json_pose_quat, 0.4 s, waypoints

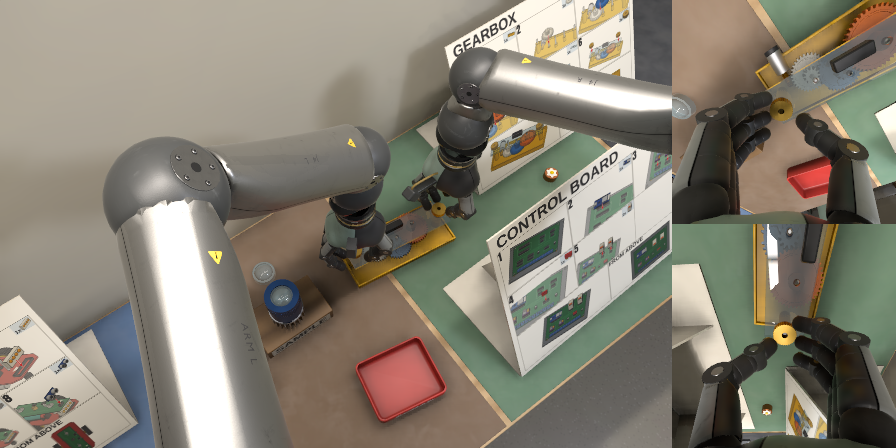R 598 -95 73, 0 1 -100, 92 40 0, 18, tips 0 -16 143, 23 18 145, 0 19 145, -23 17 145. L 548 80 74, 0 1 -100, -38 -93 -1, 26, tips 0 22 145, 23 -21 147, 0 -22 147, -23 -22 147. Base. Camera 157 172 961, 45 -7 -89, -25 -97 -5
{"right": {"position": [0.598, -0.095, 0.073], "rotation": [0.002, -0.547, -0.837, -0.002], "gripper": 0.018, "thumb": [0.000, -0.016, 0.143], "index": [0.023, 0.018, 0.145], "middle": [0.000, 0.019, 0.145], "ring": [-0.023, 0.017, 0.145]}, "left": {"position": [0.548, 0.080, 0.074], "rotation": [0.003, -0.981, 0.193, -0.001], "gripper": 0.026, "thumb": [0.000, 0.022, 0.145], "index": [0.023, -0.021, 0.147], "middle": [0.000, -0.022, 0.147], "ring": [-0.023, -0.022, 0.147]}, "base": [0.000, 0.000, 0.000]}

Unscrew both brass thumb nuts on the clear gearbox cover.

{"right": {"position": [0.592, -0.095, 0.075], "rotation": [0.002, -0.546, -0.838, -0.002], "gripper": 0.029, "thumb": [0.000, -0.024, 0.145], "index": [0.023, 0.021, 0.147], "middle": [0.000, 0.022, 0.147], "ring": [-0.023, 0.021, 0.146]}, "left": {"position": [0.550, 0.081, 0.074], "rotation": [-0.002, -0.981, 0.193, 0.004], "middle": [0.000, -0.021, 0.147]}}
